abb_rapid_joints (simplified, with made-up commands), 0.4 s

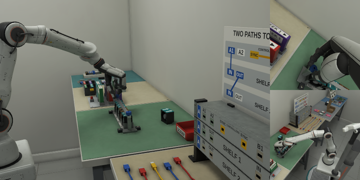R joints -25 15 97 -48 47 46, 682 211 102, 4 -1 -100, 98 -21 4, 0, tips 7 49 177, 37 76 178, 8 63 99, -14 59 89, -31 58 80. Torso joints 407. Base. Camera 120 -1240 530, 41 88 -25, 90 -43 -4
MoveAbsJ [-24.6,15.1,97.1,-47.7,46.7,46.4], v10, fine, tool0;
g_MoveTo 0.0;
Set_thumb [6.9,49.0,176.9];
Set_index [36.8,75.8,177.5];
Set_middle [8.5,63.1,99.4];
Set_ring [-13.8,58.8,88.8];
Set_little [-30.6,57.8,79.8];
Set_torso [407.1];
Set_base [0.0,0.0,0.0];

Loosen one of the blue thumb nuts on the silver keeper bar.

MoveAbsJ [-24.5,15.1,97.2,-47.8,46.4,46.4], v10, fine, tool0;
g_MoveTo 9.1;
Set_thumb [7.6,41.8,176.3];
Set_index [35.6,85.3,177.2];
Set_middle [8.5,63.0,99.5];
Set_ring [-13.9,58.8,89.0];
Set_little [-30.3,57.8,79.8];
